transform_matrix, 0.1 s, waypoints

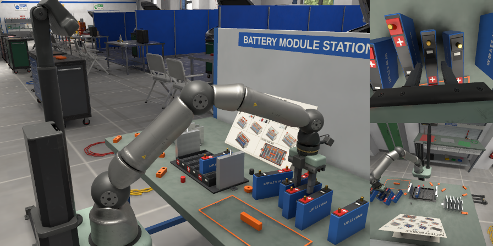R 601 -255 95, 0 0 -100, -4 -100 0, 42. Base. Camera -232 -885 634, 49 81 -31, 85 -52 -2
matrix: 0.999 -0.044 -0.002 0.601 -0.044 -0.999 0.001 -0.255 -0.002 -0.001 -1.000 0.095; gripper: 0.042
base: 0.000 0.000 0.000

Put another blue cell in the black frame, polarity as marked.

matrix: 0.999 -0.044 -0.001 0.601 -0.044 -0.999 0.001 -0.254 -0.002 -0.001 -1.000 0.082
